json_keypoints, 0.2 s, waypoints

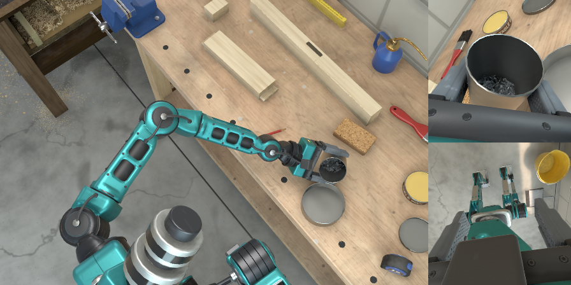R 269 -92 324, 0 0 -100, 0 -100 0, 94. L 661 19 97, 64 -65 -40, -71 -30 -64, 75. Camera 172 -197 1364, 20 35 -92, 79 -61 -6
{"right": {"points": [268.9, -92.0, 443.9, 269.0, -34.7, 324.0, 268.8, -148.7, 323.8]}, "left": {"points": [583.6, 97.0, 145.3, 627.4, 4.9, 66.3, 694.2, 33.1, 127.3]}}

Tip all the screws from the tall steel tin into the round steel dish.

{"right": {"points": [268.8, -92.0, 444.0, 268.9, -34.6, 324.1, 268.7, -148.6, 323.8]}, "left": {"points": [583.5, 97.5, 146.2, 630.8, 6.8, 70.3, 690.9, 32.3, 125.3]}}
